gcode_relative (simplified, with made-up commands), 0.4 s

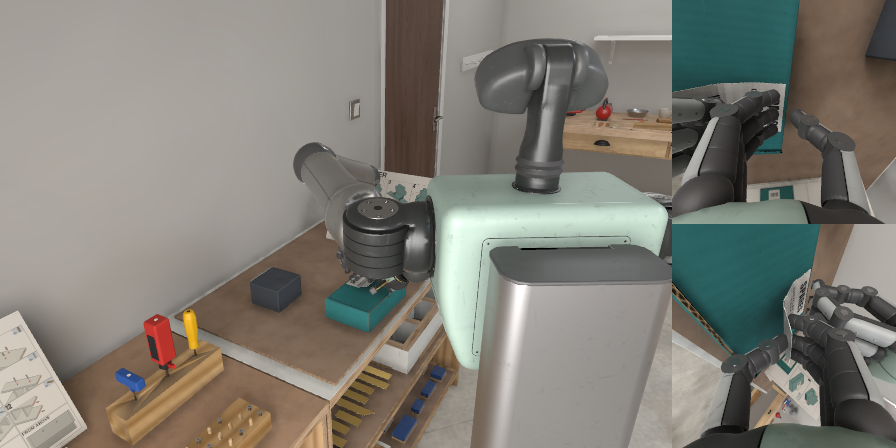R 615 205 926, 74 37 -56, 29 58 77, 0, tips 0 -3 141, 23 12 146, 0 9 144, -23 11 147. L 660 285 929, 6 11 -99, 52 84 12, 11, tips 0 15 145, 23 -14 147, 0 -14 147, -23 -14 147. Base. Camera -633 275 1654, 91 4 -40, 3 -100 -3

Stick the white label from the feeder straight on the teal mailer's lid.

T2 G91 G1 X2.3 Y-1.4 Z-11.3 A0.0 B0.0 C0.0 S11.8
